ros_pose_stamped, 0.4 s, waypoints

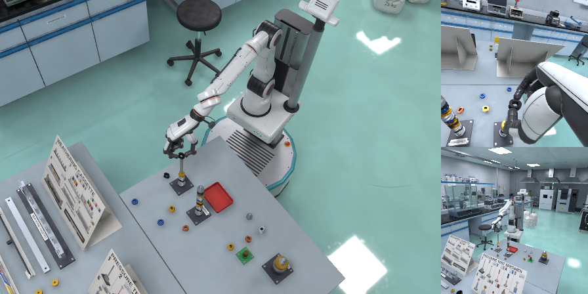R 688 0 256, 26 29 -92, 76 -65 1, 12, tips 24 42 154, 25 88 157, 9 64 89, -14 60 80, -31 60 72. Base. Camera 1403 615 1805, -47 -28 -84, -61 79 8
pose: {position: {x: 0.6883, y: -0.0002, z: 0.2560}, orientation: {x: -0.889, y: -0.412, z: -0.184, w: 0.078}}
gripper: {position: 0.0124}
thumb: {thumb_x: 0.0242, thumb_y: 0.0425, thumb_z: 0.1541}
index: {index_x: 0.0248, index_y: 0.0882, index_z: 0.1567}
middle: {middle_x: 0.0091, middle_y: 0.0641, middle_z: 0.0893}
ring: {ring_x: -0.0145, ring_y: 0.0604, ring_z: 0.0798}
little: {little_x: -0.0314, little_y: 0.0598, little_z: 0.0722}
base: {forward: 0.0000, left: 0.0000, turn_left: 0.000}

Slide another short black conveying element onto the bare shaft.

pose: {position: {x: 0.6908, y: 0.0027, z: 0.1873}, orientation: {x: -0.887, y: -0.416, z: -0.188, w: 0.076}}
gripper: {position: 0.0000}
thumb: {thumb_x: 0.0253, thumb_y: 0.0496, thumb_z: 0.1517}
index: {index_x: 0.0259, index_y: 0.0804, index_z: 0.1536}
middle: {middle_x: 0.0092, middle_y: 0.0641, middle_z: 0.0893}
ring: {ring_x: -0.0147, ring_y: 0.0600, ring_z: 0.0801}
little: {little_x: -0.0308, little_y: 0.0597, little_z: 0.0720}
